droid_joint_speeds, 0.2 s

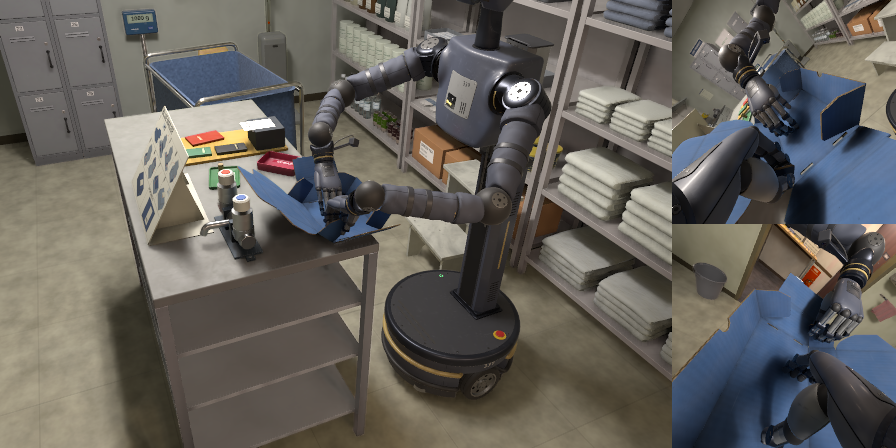R joints 64 25 -77 84 83 -55 -29, 537 5 866, 1 0 -100, 17 98 0, 82, tips 15 -1 124, 21 95 125, 3 96 124, -13 96 122, -28 96 106. L joints 48 35 -42 75 94 -77 -75, 580 162 898, 13 -17 -98, 7 98 -16, 0, tips 15 -38 124, 21 -51 124, 4 -52 125, -13 -53 122, -28 -54 109. Torso joints 707. Base. Camera 1153 1306 1748, -36 -75 -55, -91 42 2

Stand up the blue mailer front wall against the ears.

[0.00, 0.00, 0.00, 0.01, -0.01, 0.00, 0.01, 0.15, 0.000, 0.000, 0.000, 0.000, 0.000, 0.000, 0.000, 0.000, 0.000, 0.000, 0.000, 0.000, 0.000, 0.000, 0.000, -0.06, 0.05, -0.01, 0.16, -0.09, 0.12, 0.12, 1.00, 0.011, -0.047, -0.028, -0.002, 0.027, -0.014, 0.002, 0.020, -0.009, 0.000, 0.014, -0.007, 0.000, 0.000, 0.000, 0.000, 0.000, 0.000, 0.00]
